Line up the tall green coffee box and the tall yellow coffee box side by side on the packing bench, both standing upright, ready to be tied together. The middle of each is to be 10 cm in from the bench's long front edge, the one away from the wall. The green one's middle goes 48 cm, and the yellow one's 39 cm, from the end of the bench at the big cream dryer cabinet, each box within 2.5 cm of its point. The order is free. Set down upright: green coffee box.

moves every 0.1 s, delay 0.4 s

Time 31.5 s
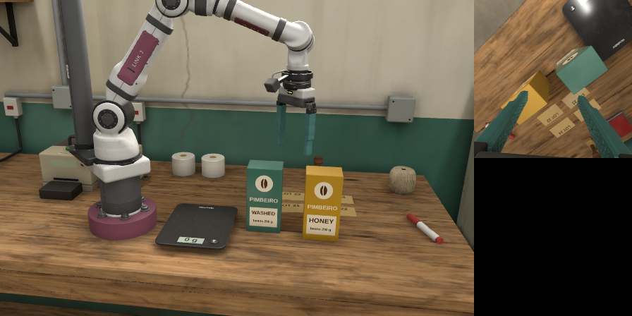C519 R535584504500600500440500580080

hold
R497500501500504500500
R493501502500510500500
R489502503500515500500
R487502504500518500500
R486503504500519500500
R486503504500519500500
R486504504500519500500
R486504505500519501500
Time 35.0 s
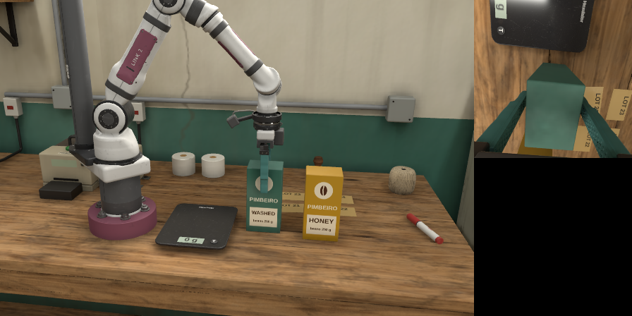C519 R519609509500600500513500599070

hold
R500493499
R500486497
R499479484
R497477469500501500500
R496484455
R496493447
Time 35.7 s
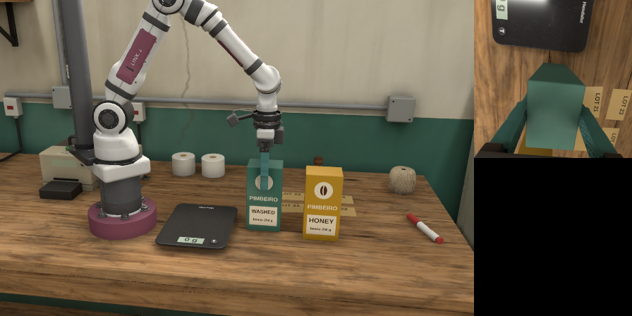C519 R519608509500600500513500599059

R496501443
R496507446
R497515460
R498520476
R499518489499501500500
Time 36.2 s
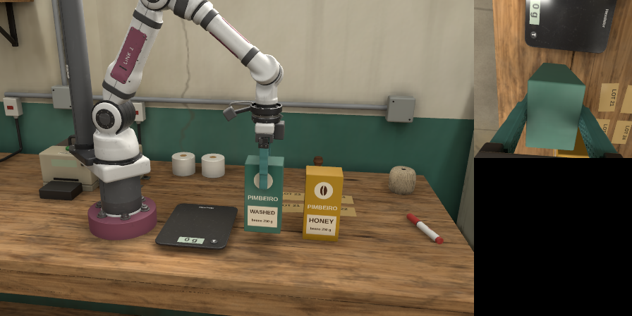C519 R518600489500600501514499599059

R499512497
R499506500
R500502500
hold
hold
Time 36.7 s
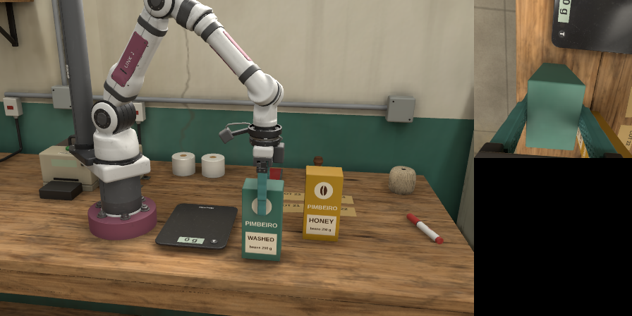C519 R516608474501600501514499599059

R500500500500500500521
hold
hold
hold
hold
hold
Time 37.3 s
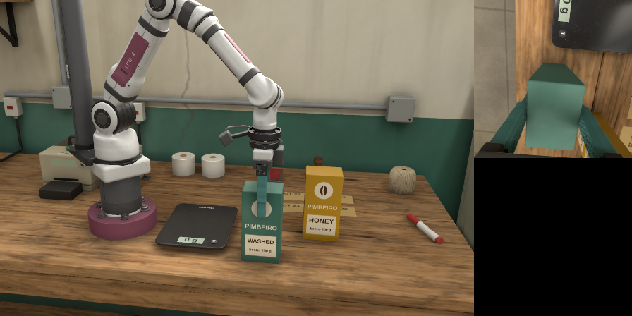C519 R516609474500600500515500599062

R500495500
R500488500
R500477500
R500467501
R504459503
R509458506
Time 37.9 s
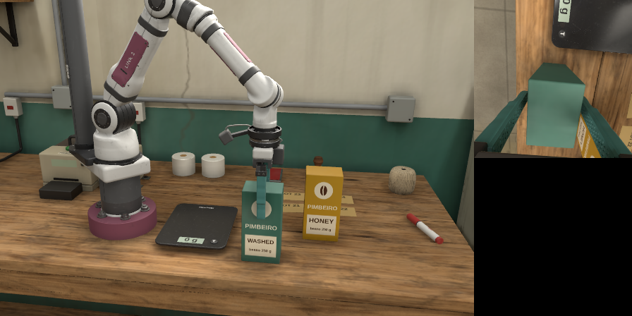C519 R516607474500600500515500599080

R522468515
R534482523
R541495528500499501500
R542501529
R543504529
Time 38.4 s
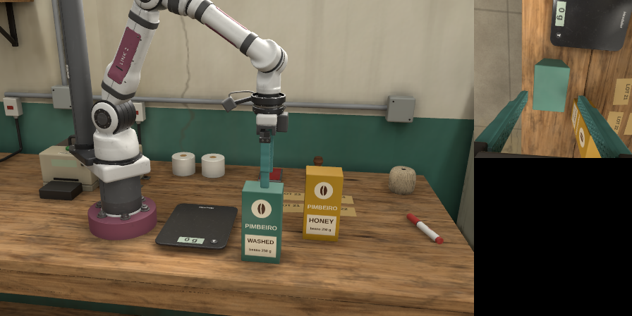C519 R518591475501600500515500599080

R542505529500500499500
R539505527
R534505524
R525504517
R516503511
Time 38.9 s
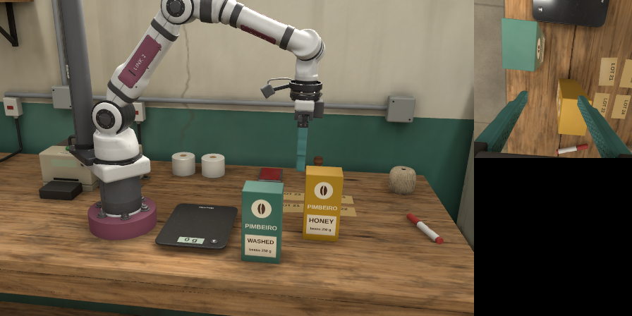C519 R539587490499600499514501599080

R508501506
hold
hold
hold
R501506499
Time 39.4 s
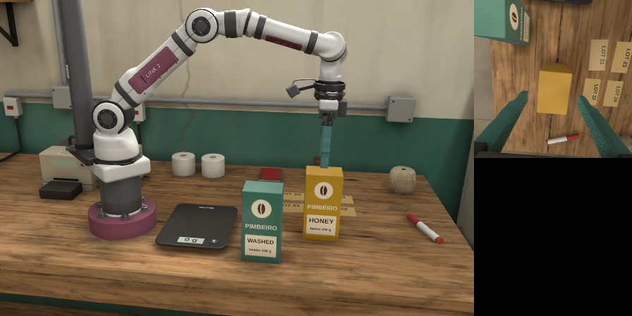C519 R552589499499600499514501599080

R501514499
R501525499501500500500
R501532499
R501533500
R500529500500500499500
R500522500
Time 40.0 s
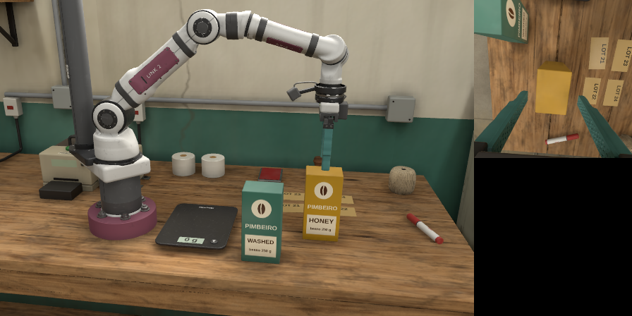C519 R553591499500600499514501599080

R500516500
R500509500
hold
hold
R500500500500500500477
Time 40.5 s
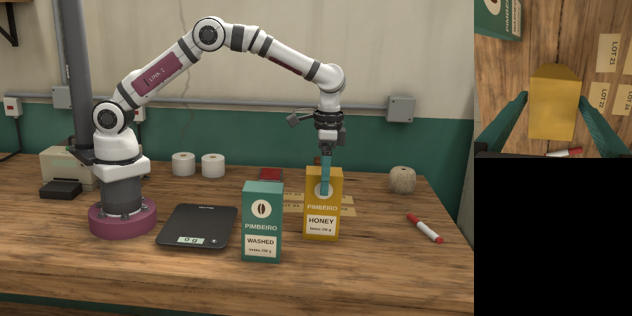C519 R553605499500600500514500599080

R500500500
hold
hold
hold
hold
hold
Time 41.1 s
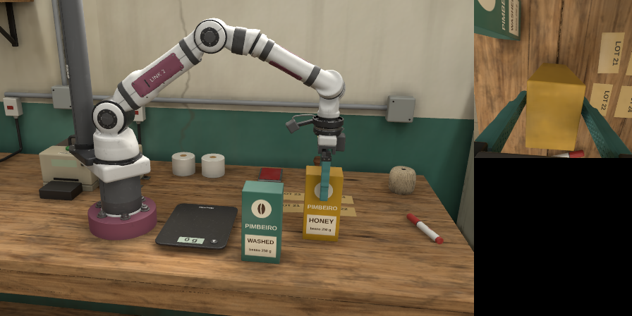C519 R553609499500600500514500599078

hold
R500494500
R499487498
R494480487
R488477475
R482483464
R477492456
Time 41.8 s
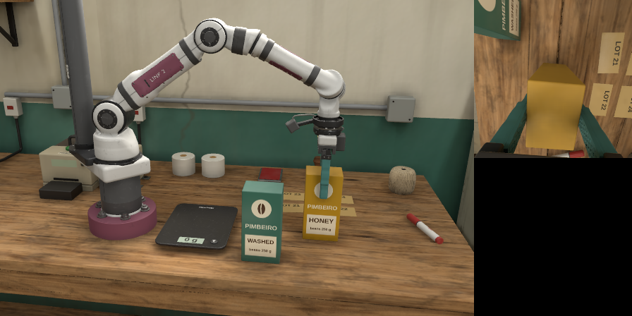C519 R553608499500600500514500599059

R476502453
R477508456
R484515468
R491519482
R496517493
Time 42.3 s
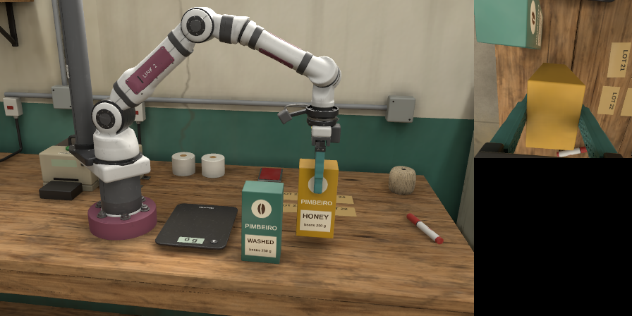C519 R546600485501600501514499599059

R498511498
R500505500
hold
R500500500
hold
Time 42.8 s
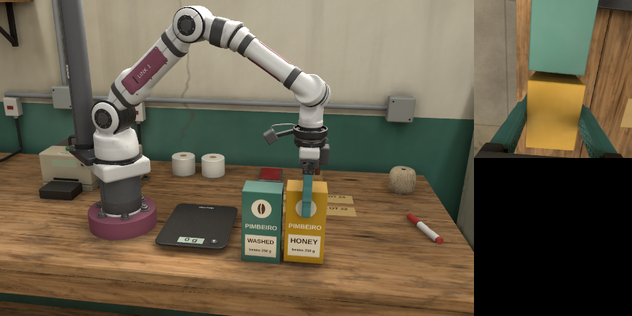C519 R539607471500600501514499599059

R500501500500500500521
hold
hold
hold
R500499500
R499494500
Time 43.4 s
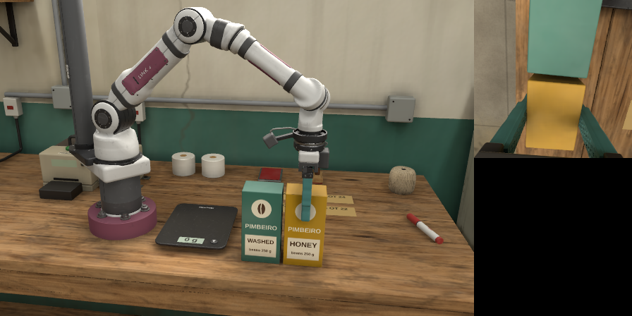C519 R539609471500600500514500599059

R498488500
R496477500
R495466501
R494457501
R493452501
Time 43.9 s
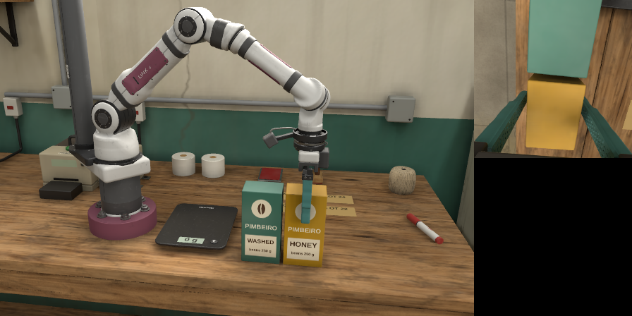C519 R539609471500600500514500599080

R493454501
R494460501
R495472501
R497482500
R499491500
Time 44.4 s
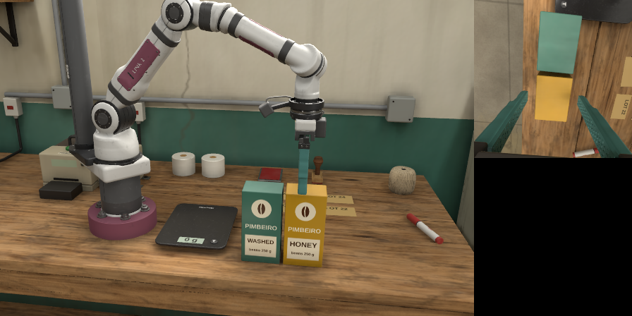C519 R536590472501600500514500599080

hold
hold
hold
hold
hold
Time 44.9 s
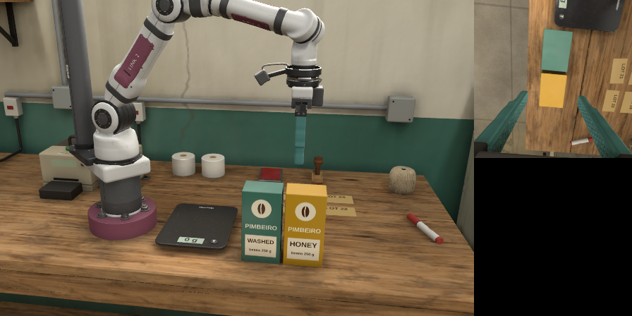C519 R534576472501600500514500599080

hold
hold
hold
hold
hold
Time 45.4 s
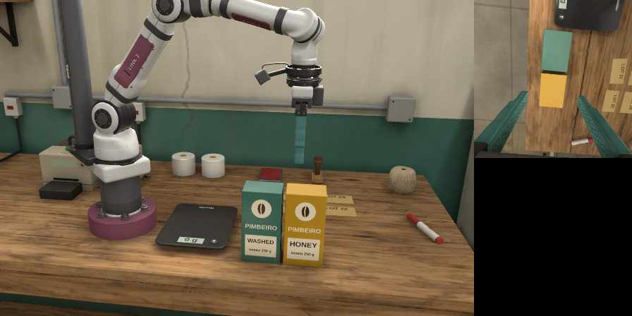C519 R534576472500600500514500599080

hold
hold
hold
hold
hold
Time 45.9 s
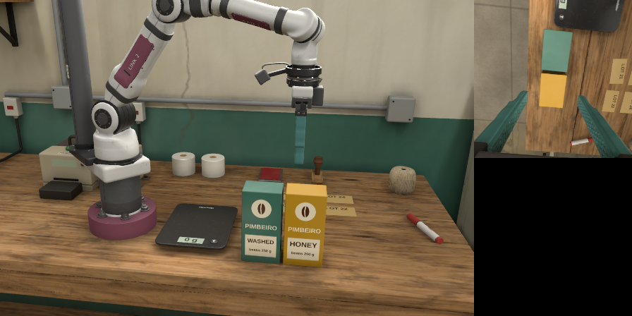C519 R534576472500600500514500599080

done
